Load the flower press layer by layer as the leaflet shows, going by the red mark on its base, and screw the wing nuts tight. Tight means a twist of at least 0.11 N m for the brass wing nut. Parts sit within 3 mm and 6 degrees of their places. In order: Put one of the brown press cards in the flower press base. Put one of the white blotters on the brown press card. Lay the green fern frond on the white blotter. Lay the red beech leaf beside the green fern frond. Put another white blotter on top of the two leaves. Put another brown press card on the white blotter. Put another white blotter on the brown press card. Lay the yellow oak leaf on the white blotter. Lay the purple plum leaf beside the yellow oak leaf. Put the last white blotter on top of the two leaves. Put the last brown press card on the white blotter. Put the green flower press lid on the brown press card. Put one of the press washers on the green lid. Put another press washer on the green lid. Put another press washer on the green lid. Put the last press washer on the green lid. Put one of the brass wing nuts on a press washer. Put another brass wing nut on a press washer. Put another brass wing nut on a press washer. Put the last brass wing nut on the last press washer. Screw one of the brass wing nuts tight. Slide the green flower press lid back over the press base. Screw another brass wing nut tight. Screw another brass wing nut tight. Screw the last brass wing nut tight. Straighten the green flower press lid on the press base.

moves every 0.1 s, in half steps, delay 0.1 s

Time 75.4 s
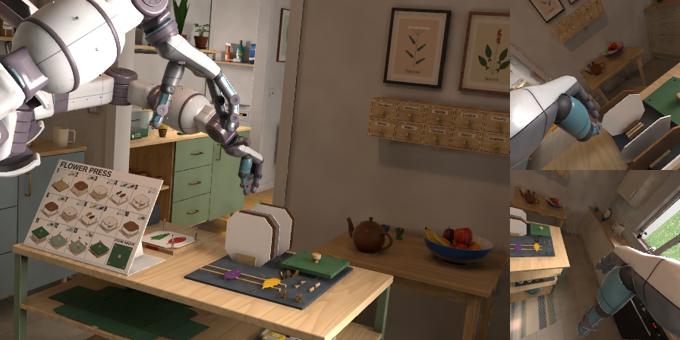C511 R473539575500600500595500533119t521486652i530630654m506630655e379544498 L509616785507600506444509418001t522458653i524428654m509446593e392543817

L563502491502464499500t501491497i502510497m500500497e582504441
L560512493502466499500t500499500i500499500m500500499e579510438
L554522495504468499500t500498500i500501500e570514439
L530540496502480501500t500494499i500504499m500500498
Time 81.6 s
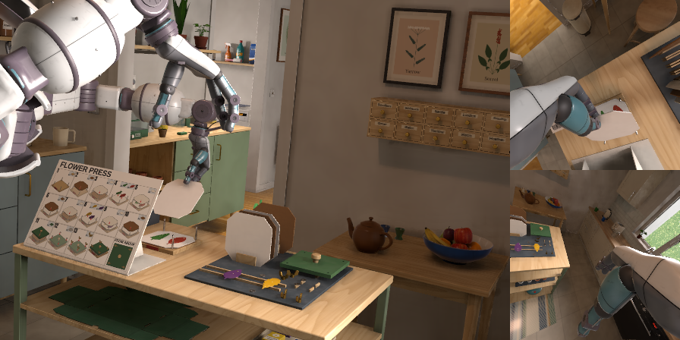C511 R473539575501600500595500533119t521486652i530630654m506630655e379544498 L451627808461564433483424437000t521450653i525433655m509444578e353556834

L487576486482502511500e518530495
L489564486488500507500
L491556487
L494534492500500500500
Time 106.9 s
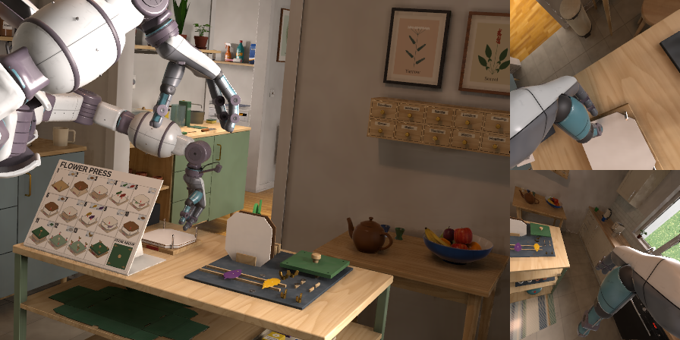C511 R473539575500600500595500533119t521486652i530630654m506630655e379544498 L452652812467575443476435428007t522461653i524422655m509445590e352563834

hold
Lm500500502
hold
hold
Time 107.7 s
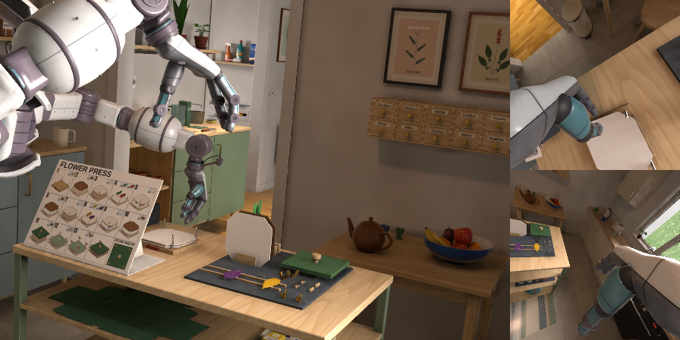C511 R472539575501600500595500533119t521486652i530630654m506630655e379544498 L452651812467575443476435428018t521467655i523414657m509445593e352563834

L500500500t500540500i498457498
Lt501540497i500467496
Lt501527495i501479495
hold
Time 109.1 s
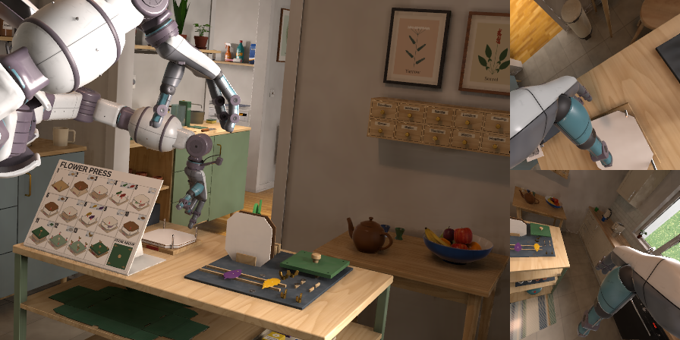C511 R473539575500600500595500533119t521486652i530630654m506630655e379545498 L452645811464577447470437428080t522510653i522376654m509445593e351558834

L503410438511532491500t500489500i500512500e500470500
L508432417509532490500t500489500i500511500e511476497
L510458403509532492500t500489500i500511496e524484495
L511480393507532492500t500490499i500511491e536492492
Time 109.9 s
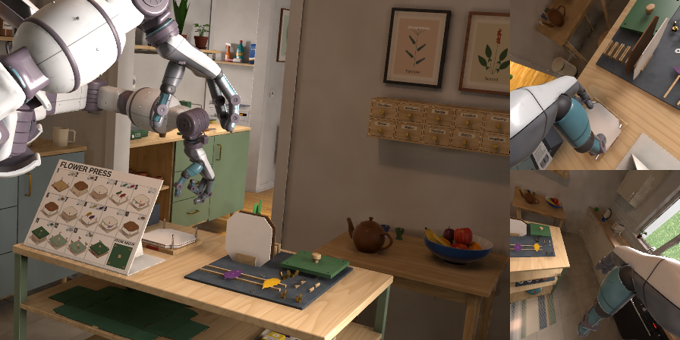C511 R473539575500600500595500533119t521486652i530630654m506630655e379544498 L456628770460590481427456447033t524479640i524407638m509445593e363553831

L525524395502532486500t501496493i500499501e563510477
L532530399501530488500t500496497i500502501m500501499e571516471
L541530402501530488500t500500499i500501499m500501500e574516468
L550528406502530486500t500501502i501502498e575516464
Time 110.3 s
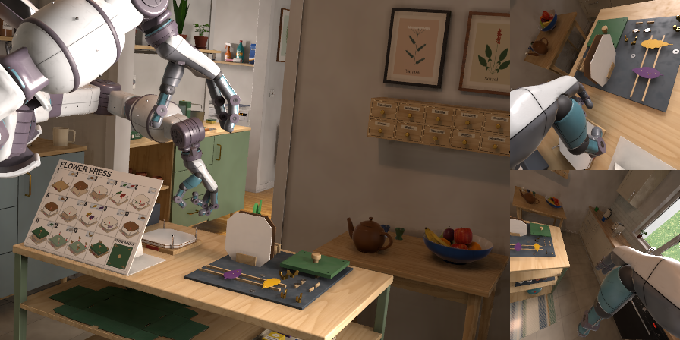C511 R473539575501600500595500533119t521486652i530630654m506630655e379544498 L464634749466594493413465466027t524475633i524408638m509446592e379556825

L557530413500530485500t500498502i501504498m500500498e572520461
L565528419500532485500t501493500i501507498m500501496e568520460
L571526427498532485500t501500498i500499499m500500501e562522460
L579528436498532485500t500503498e556524460
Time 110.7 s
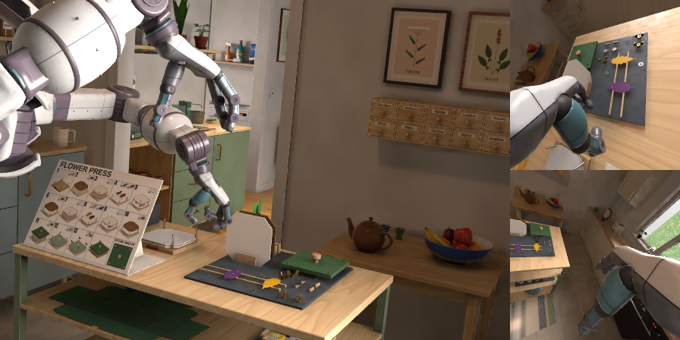C511 R473539575500600500595500533119t521486652i530630654m506630655e379544498 L478640731474597501404474488021t524472634i525413635m509447590e395560816

L587526444496532484500e552522459
L592526450496532484500e547524460
L593528454494532484500e545528461
L594528457494530484500e543526460
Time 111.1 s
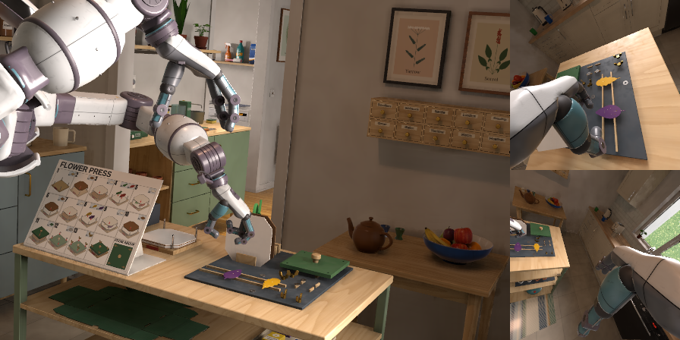C511 R473539575500600500595500533119t521486652i530630654m506630655e379544498 L498646719485599504402484512029t524476633i525408635m509446593e407564807

L593530459494530486500e542528458
L593530461494530486500e538530455
L587534465492528485500e536532456
L575538472491526487500
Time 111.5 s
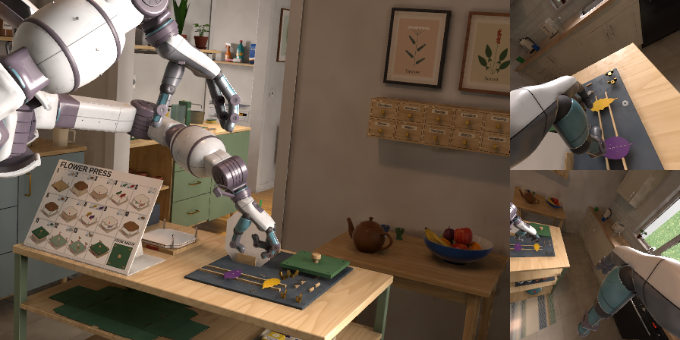C511 R473539575501600500595500533119t521486652i530630654m506630655e379544498 L516652711493600503406493532029t524476633i525408635m509446593e417570796

L558544480493524490500
L536546490496514493500
L515544498497504495500
L503530503
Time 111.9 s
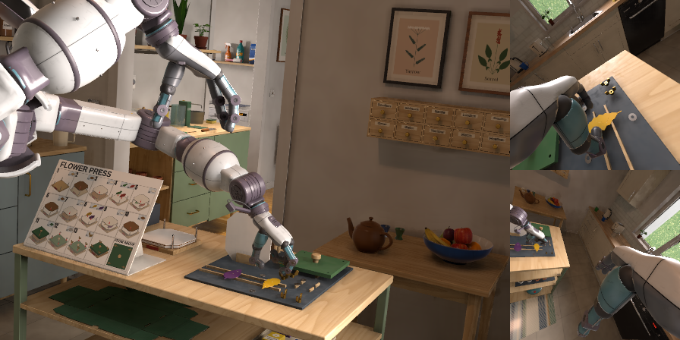C511 R473539575500600500595500533119t521486652i530630654m506630655e379544498 L527662707499600500411499545029t524476633i525408635m509446593e420577791

hold
hold
hold
hold
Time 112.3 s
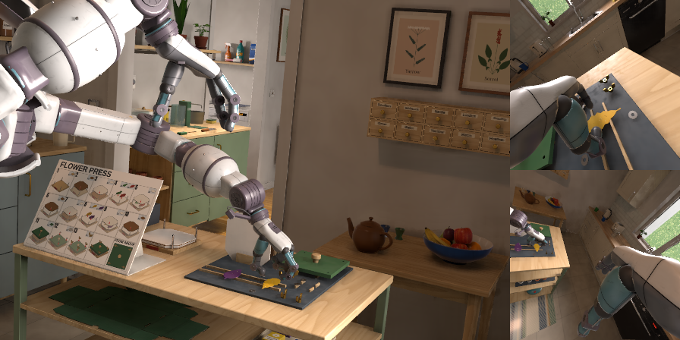C511 R472539575501600500595500533119t521486652i530630654m506630655e379544498 L527663707500600499411500545029t524476633i525408635m509446593e420578791

hold
hold
L499512502
L499524502500502500500
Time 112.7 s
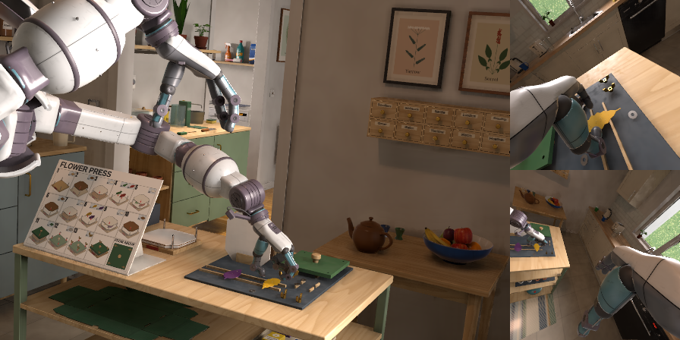C511 R472539575501600500595500533119t521486652i530630654m506630655e379544498 L527665707500600499411500545029t524476633i525408635m509446593e420579791

L500526500
L502518501e504502495
L500510500e503498497
hold
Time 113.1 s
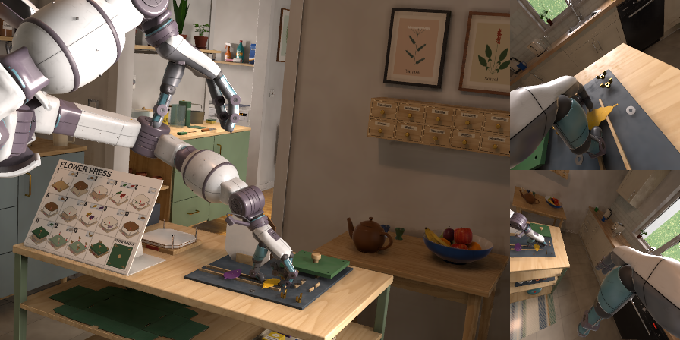C511 R473539575500600500595500533119t521486652i530630654m506630655e379544498 L527669707500600499411500546029t524476633i525408635m509446593e420580790

hold
hold
hold
Lt500498500i500501500
Lt500495500i500505500
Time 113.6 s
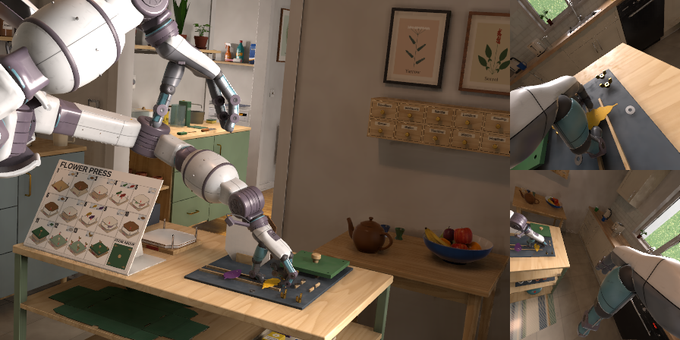C511 R473539575500600500595500533119t521486652i530630654m506630655e379544498 L527669707500600499411500546029t524476633i525408635m509446593e420580790

hold
Lt500495500i500505500
Li501505500
Lt500501500i500501500
Lt500499499i500502499m500500497
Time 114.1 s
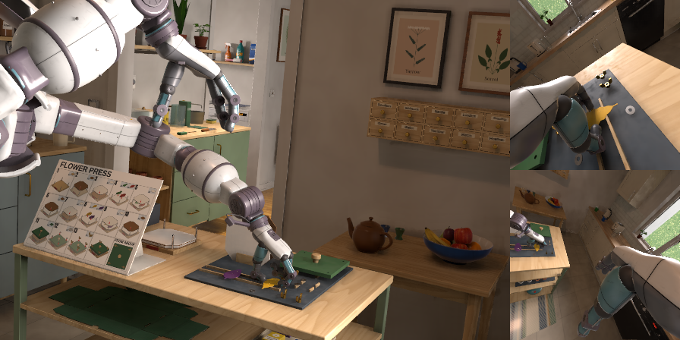C511 R472539575501600500595500533119t521486652i530630654m506630655e379544498 L527668707500600499411500546022t524472634i525413635m509446593e420580790

Lm500501496
Lt501496499i501503499
Lm500500496
Li500504500m500500496
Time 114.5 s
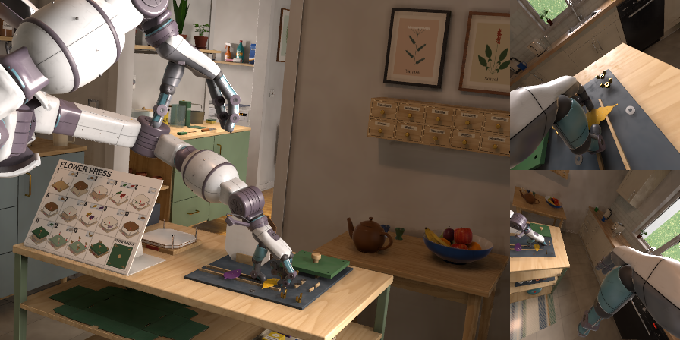C511 R472539575501600500595500533119t521486652i530630654m506630655e379544498 L527668707500600499411500546020t524471633i526415634m509447588e420580790

Lm500500496
Lt500497500i500503500m500500496
Lm500500496
L500498500
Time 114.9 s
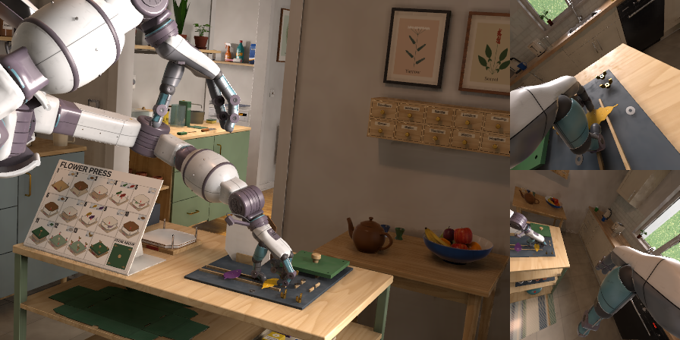C511 R472539575501600500595500533119t521486652i530630654m506630655e379544498 L527668707500600499411500546018t525470633i525415635m509446584e420580790

L500492500m500499498
L500478500t500497499i501504499m500498498
L495464503
L473446515
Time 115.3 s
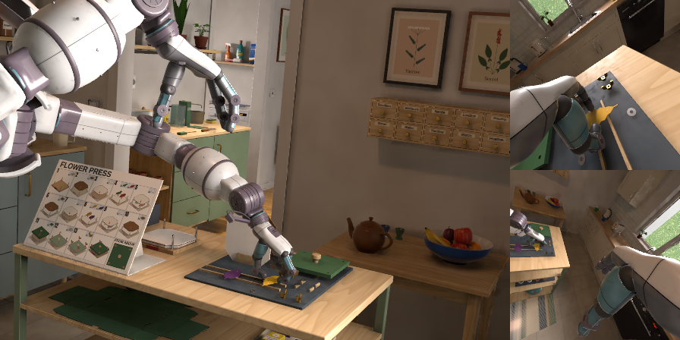C511 R473539575500600500595500533119t521486652i530630654m506630655e379544498 L526662708500600499411500546018t525469633i526416635m509445581e419578791

L449436531e463460554
L431438542e447456566
L421448548
L417456549
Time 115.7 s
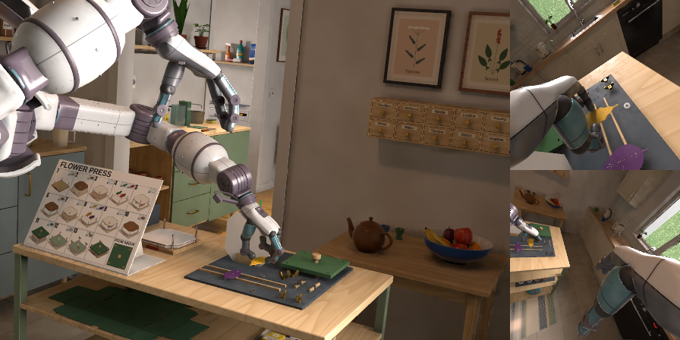C511 R472539575501600500595500533119t521486652i530630654m506630655e378544498 L510650717501600500411501546018t525469633i526416635m509445581e408570805

L414460550
L414464550e426472562
L416466552499502502500e422470558
L415470556e417474555
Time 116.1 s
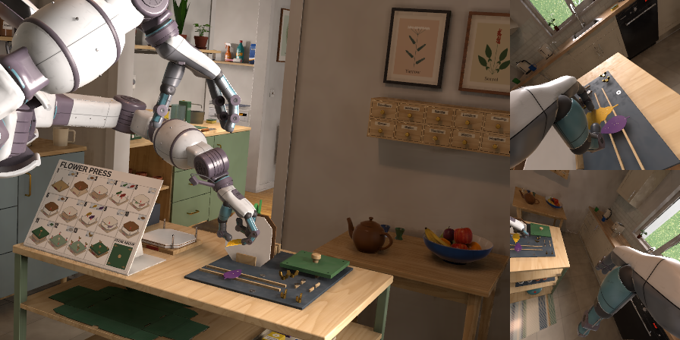C511 R473539575500600500595500533119t521486652i530630654m506630655e379544498 L492642727501600499411501546018t525469633i526416635m509445581e391565818

L415472561
L419474564
L420482568
L422488573501502502500
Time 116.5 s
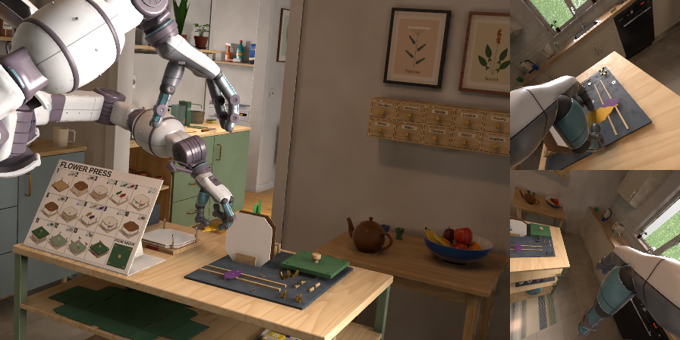C511 R473539575501600500595500533119t521486652i530630654m506630655e379544498 L474637741501600499412501547018t525469633i526416635m509445581e370561829

L426492576e398482535
L431496580e398482528
L434500583
L437506588
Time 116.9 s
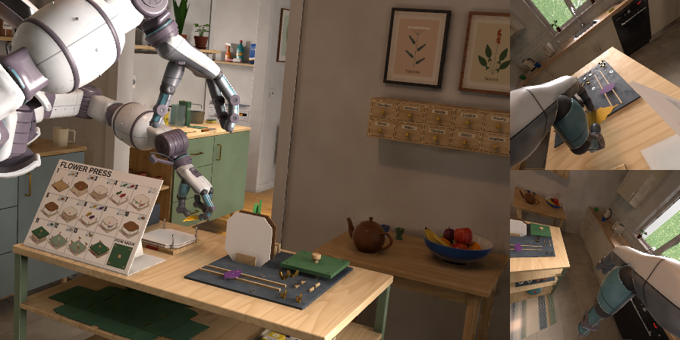C511 R473539575501600500595499533119t521486652i530630654m506630655e379544498 L461636756501600500412501547018t525469633i526416635m509445581e347559835

L441512589499502504500
L444514590
L448518591
L451526590
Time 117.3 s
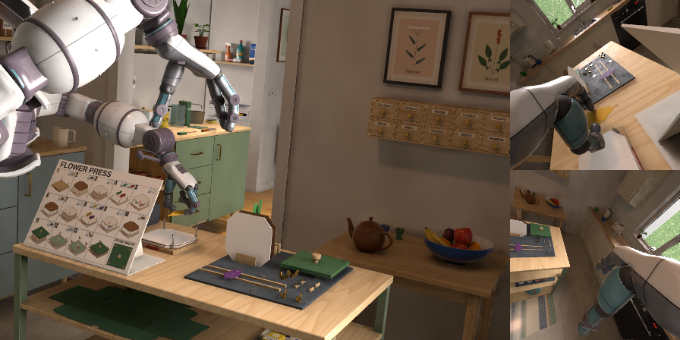C511 R473539575501600500595500533119t521486652i530630654m506630655e379544498 L447639777501600499412501548018t525469633i526416635m509445581e326559836

L451532588
L453540582
L458548573
L469556556502502501500
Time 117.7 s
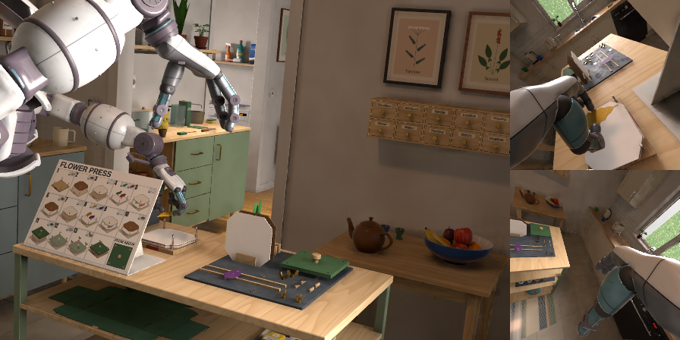C511 R472539575501600500595499533119t521486652i530630654m506630655e379544498 L438647793500600499412501548018t525469633i526416635m509445581e312560835

L481560536e496502499
L491556516
L498546506
L498530499
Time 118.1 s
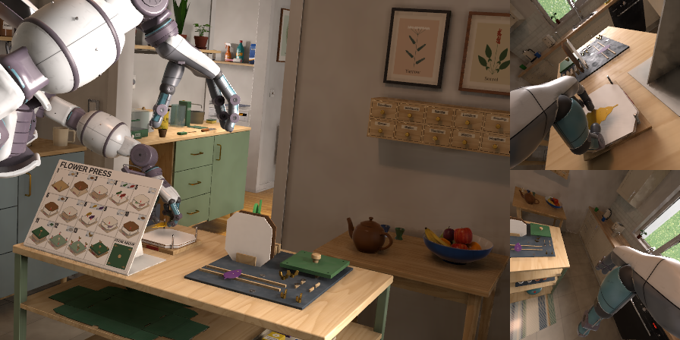C511 R473539575500600500595500533119t521486652i530630654m506630655e379544498 L435660798500600500413500549018t525469633i526416635m509445581e312561835

hold
hold
hold
hold
